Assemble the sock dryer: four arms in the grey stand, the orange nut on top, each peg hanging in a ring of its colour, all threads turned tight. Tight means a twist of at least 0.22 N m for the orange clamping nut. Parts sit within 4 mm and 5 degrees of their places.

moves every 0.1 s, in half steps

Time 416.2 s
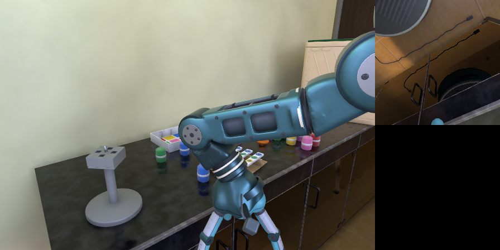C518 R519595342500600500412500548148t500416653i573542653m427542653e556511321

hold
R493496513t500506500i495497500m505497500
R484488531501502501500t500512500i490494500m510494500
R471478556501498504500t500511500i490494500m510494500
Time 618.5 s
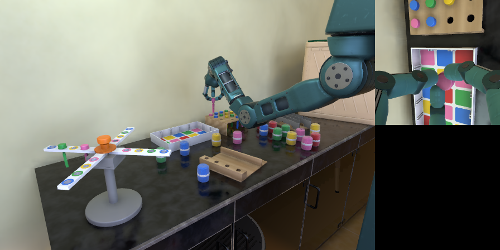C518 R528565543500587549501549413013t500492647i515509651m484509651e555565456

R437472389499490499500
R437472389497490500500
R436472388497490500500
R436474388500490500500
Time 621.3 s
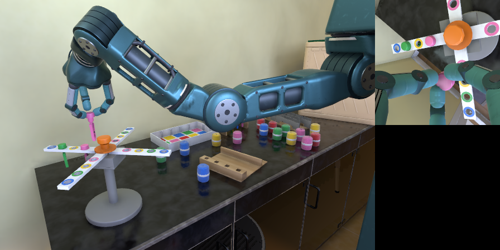C518 R436538391472588539552548430013t500492647i515509651m484509651e514533371

R487518479
R490512485500498500500
R494508489
R497504494
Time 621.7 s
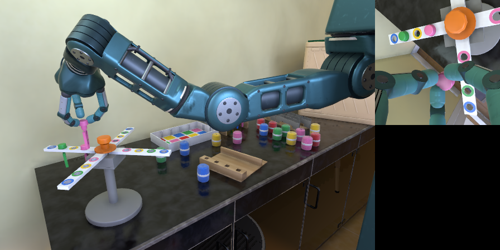C518 R433541388471588539553548431013t500492647i515509651m484509651e514532370

hold
hold
hold
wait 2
R503500500
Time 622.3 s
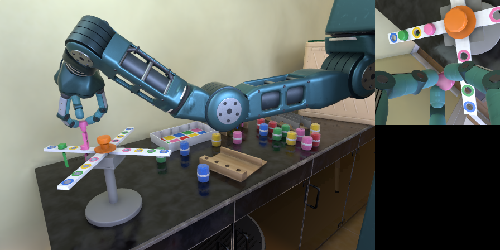C518 R433541387471588538553548431013t500492647i515509651m484509651e514532369

hold
hold
hold
R502510510t500501500i485492492m515492492
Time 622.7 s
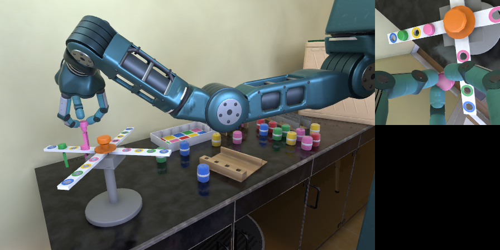C518 R433541387471588538553548431013t500492647i515509651m484509651e514533369

R503522520t500501499i484491491m516491491
R505530521499500499500t500501499
R503528514
R502524507
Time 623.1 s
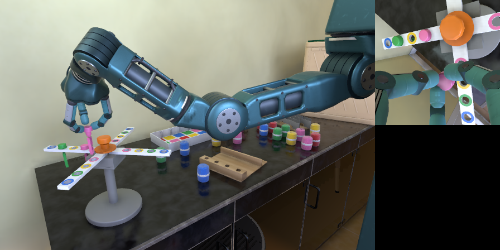C518 R434547391471588538554548430012t500493646i515509651m484509651e515539372

R501520501
R500520500
R500522500
R500514500
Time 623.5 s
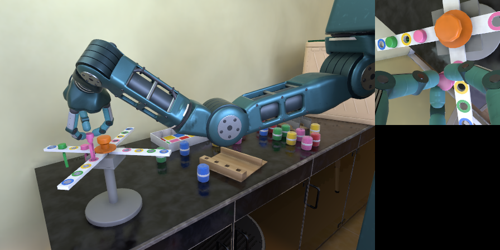C518 R434551391471588538554548430012t500493646i515509651m484509651e515542372

hold
hold
R500520500
R500542500
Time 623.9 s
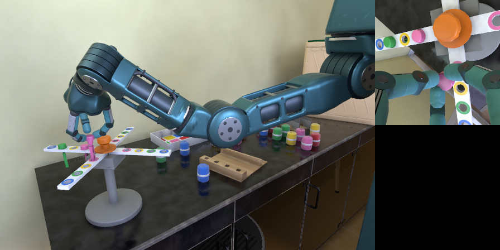C518 R434553391471588538554548430012t500493646i515509651m484509651e516543372

R500552500
R500544500
R500534500
R500526500
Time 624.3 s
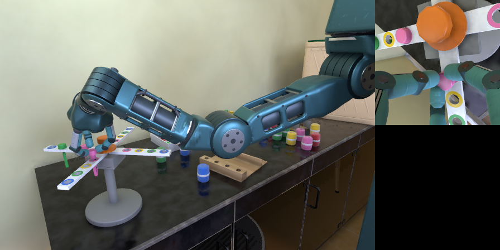C518 R434563391471588538554548430012t500493646i515509651m484509651e517549373

R499522501
R500522503
R500528503
R497530503
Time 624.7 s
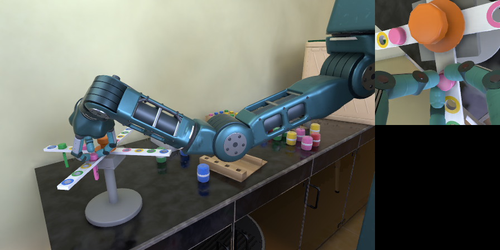C518 R434566391470588538553548430012t500493646i515509651m484509651e518552373

R497522503
R497520503
hold
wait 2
R499510501
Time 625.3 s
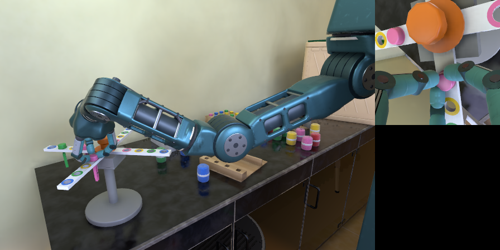C518 R434566391470588538553548430012t500493646i515509650m484509650e518552373

R500502500i485491492m515491492
R500500500t500496502i490494495m510494495
Rt500488505i499500499m501499499
Rt500483506i506504502m494503502
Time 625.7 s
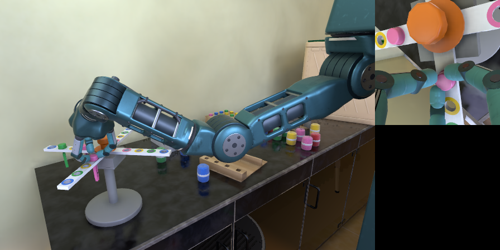C518 R434566391471588538554548430016t500488648i516509651m484509651e518552373

Rt500486505i507504502m494504502
Rt500492502i507504502m493504502
Ri507504502
Ri507504502m494504502
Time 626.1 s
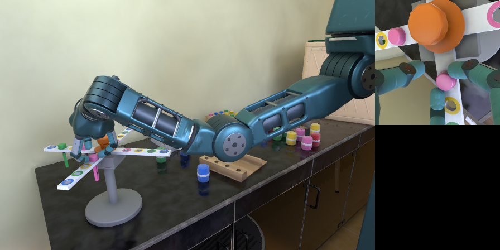C518 R434566391471588538554548430031t500474653i520511652m480512652e518551373

R500500500i507504502m494503502
R500484500m494503502
R501464501i502501501
R509444514i498499499m499500500
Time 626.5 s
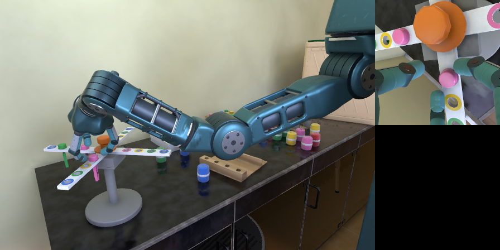C518 R434562391471588538554548430040t500474653i526515653m474515653e517549373

R520434531500504500500i497498499m503499499
R535436556501508501500
R547446576501510501500
R557466594501512501500
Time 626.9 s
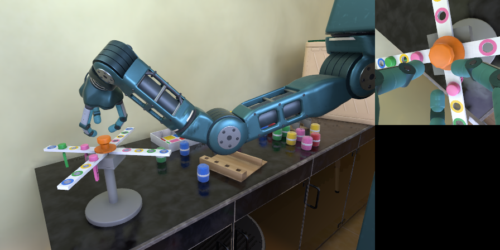C518 R441549402472587540550548428037t500474653i523513653m477513653e516549377

R564484604501514501500
R568504608503516500500
R568514608503518500500
R566522608503518500500
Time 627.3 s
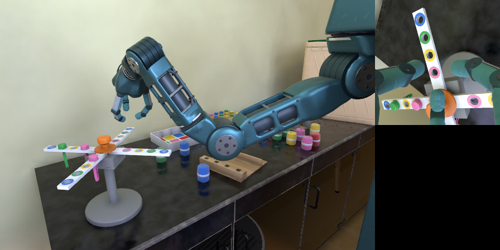C518 R455549423475587543542550424036t500474653i523513653m477513652e518559388

R566526608503516500500
R567528606504516501500
R567528606504516501500
R566528605506518500500
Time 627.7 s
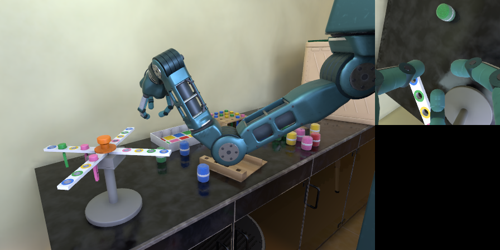C518 R470554446480585548532552421036t500474653i523513653m477513652e524569401

R566528605504518499500
R567530606503518500500
R567530606504516501500
R566528608504516501500
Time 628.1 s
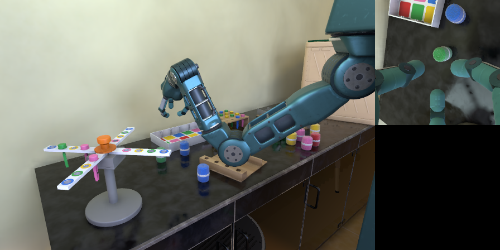C518 R485560468486584552522554419036t500474653i523513653m477513652e532576413

R566528605504516501500
R566528605506518500500
R567530606506516500500
R567528606504516501500
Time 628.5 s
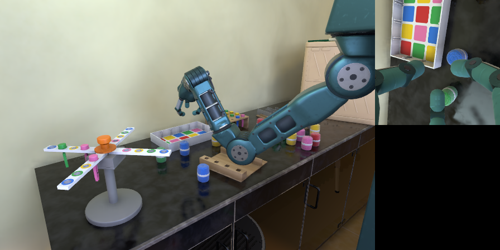C518 R499566490492582556512557418036t500474653i523513653m477513652e541581424

R567528606504516501500
R567528606506516500500
R564530606506514500500
R564528606503512500500
